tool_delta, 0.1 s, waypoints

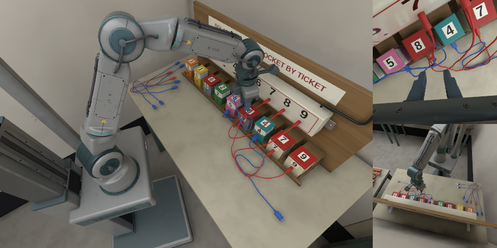R 167 575 505, 9 100 1, 17 0 -99, 31. Base. Camera 784, -8 80 59, 99 10 0

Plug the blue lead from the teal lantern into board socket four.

R501586515497500533500 B500500500
